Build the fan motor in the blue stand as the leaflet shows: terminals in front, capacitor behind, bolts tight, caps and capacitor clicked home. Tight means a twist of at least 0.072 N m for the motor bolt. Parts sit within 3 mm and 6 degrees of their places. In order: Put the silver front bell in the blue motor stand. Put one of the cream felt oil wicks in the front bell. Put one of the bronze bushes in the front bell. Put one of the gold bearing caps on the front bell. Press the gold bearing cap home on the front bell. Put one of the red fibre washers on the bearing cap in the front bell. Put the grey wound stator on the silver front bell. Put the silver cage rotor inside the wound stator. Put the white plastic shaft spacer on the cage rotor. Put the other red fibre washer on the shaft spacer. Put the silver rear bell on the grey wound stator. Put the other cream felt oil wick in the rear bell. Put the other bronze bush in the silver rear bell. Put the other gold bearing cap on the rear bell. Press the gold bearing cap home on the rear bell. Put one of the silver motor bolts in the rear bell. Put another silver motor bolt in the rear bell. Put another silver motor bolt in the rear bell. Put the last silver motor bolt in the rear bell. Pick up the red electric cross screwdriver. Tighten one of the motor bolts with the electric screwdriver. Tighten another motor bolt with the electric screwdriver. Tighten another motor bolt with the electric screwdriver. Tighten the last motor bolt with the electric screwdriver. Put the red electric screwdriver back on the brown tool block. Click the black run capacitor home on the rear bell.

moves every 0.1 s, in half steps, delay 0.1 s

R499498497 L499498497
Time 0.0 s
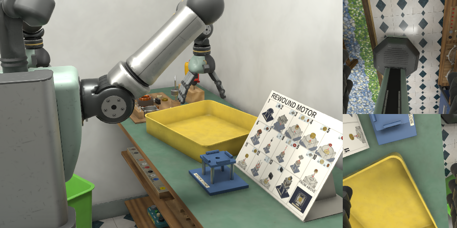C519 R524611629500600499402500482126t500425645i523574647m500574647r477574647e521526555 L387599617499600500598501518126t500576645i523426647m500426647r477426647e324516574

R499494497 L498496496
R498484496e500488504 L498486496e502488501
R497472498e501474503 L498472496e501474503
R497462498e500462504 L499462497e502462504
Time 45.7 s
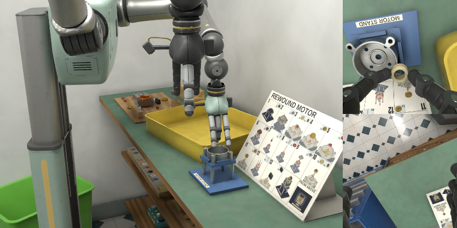C519 R507571494499600500500500600126t500425645i523574647m500574647r477574647e434486511 L534640605500600501490499599020t500520645i523416642m500481646r477409639e518538671

L503500463
L499498481
L500498493
hold
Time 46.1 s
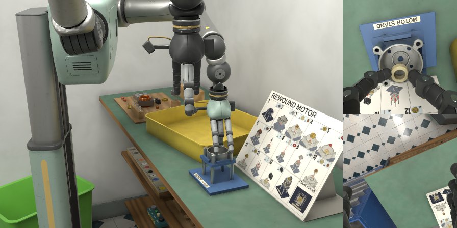C519 R507571494499600500500500600126t500425645i523574647m500574647r477574647e434486511 L535640599500600500490500600020t500520645i523416642m500481646r477409639e516539665

hold
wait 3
L497500505
L496500507
hold
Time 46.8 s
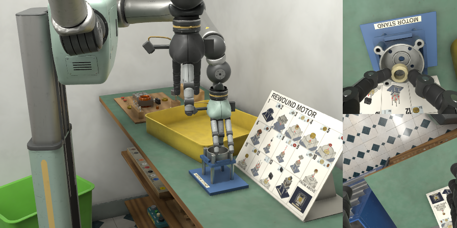C519 R507571494499600500500500600126t500425645i523574647m500574647r477574647e434486511 L535640599500600500490500600020t500520645i523416642m500481646r477409639e517539665

hold
hold
L499504502
L496510502502500501500
L496516502
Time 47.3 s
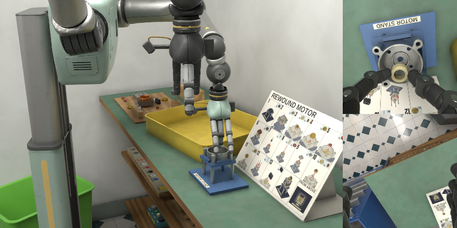C519 R507571494499600500500500600126t500425645i523574647m500574647r477574647e434486511 L535641599500600500490500600020t500520645i523416642m500481646r477409639e517540665

L496518502503500499500
L498518503
L498514503
L498510503
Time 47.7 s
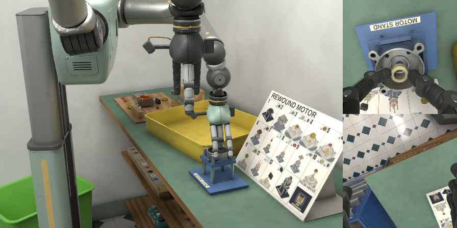C519 R507571494499600500500500600126t500425645i523574647m500574647r477574647e434486511 L535645599500600502490498600020t500520645i523416642m500481646r477409639e516542663

L497506501
hold
hold
L498498503
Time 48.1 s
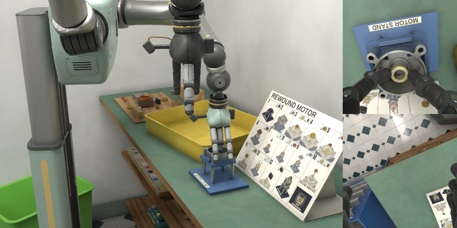C519 R507571494499600500500500600126t500425645i523574647m500574647r477574647e434486511 L535646599500600502490498600020t500520645i523416642m500481646r477409639e516543663

hold
Lt500497499m500505499
Lt500499500m500502500
Lt500501500m500499500
hold
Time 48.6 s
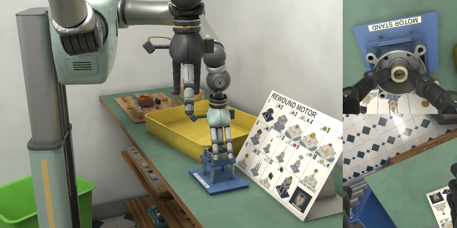C519 R507571494499600500500500600126t500425645i523574647m500574647r477574647e434486511 L535646599500600502490498600022t500520645i523416642m500480647r477409639e516543663

Lt500501500
Lt500501500m500499500
Lt500502500m500498500
Lt500502500
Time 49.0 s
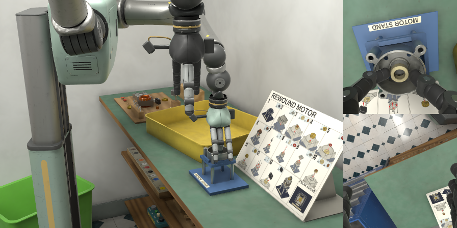C519 R507571494499600500500500600126t500425645i523574647m500574647r477574647e434486511 L535646599500600502490498600025t500522645i523416642m500479647r477409639e516543663

hold
hold
hold
hold
L499478502t500499500i500481487m500501500r500490492
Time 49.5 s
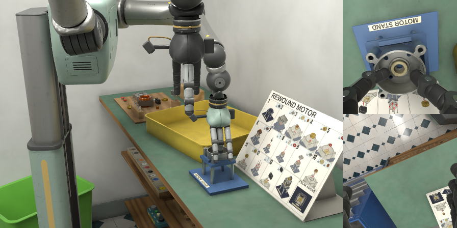C519 R507571494499600500500500600126t500425645i523574647m500574647r477574647e434486511 L535646599500600502490498600026t500523645i523416642m500479647r477409639e516543663

L497460505i500486491r500491493
L494456522i500487491
L491462543i500494494m500501500r500494495
L491470571500502500500i500495496e516470567
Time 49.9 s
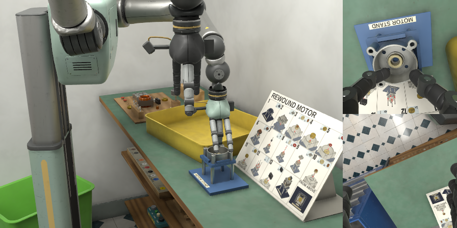C519 R507571494499600500500500600126t500425645i523574647m500574647r477574647e434486511 L534639602500600502490498600025t500522645i523401632m500479647r477401632e517539666

L489476598e516470591
L486484615e513478608
L484488623500502500500e506484615
L484490625e497484619
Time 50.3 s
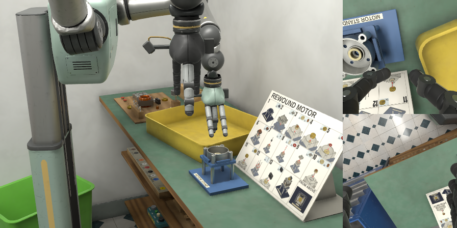C519 R507571495499600500500500600126t500425645i523574647m500574647r477574647e434485510 L531634627501600501492499600024t500522645i523397629m500480647r477398629e521532693

L483494627e488488618
L483494627502502501500e480490613
L482496629502504501500e470490617
L479500627e462494612
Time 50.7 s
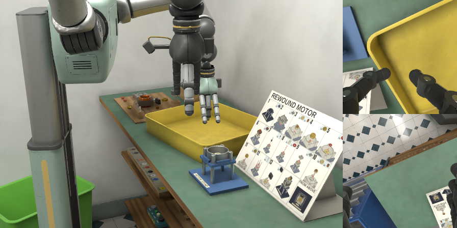C519 R507571494499600500500500600126t500425645i523574647m500574647r477574647e434485510 L528633651501600501493499600024t500522645i523397629m500480647r477398629e518530713

L476500627500502500500e451496611
L473502625500502500500e442498610
L469504623500502500500e433502607
L465506626500504500500e421506602
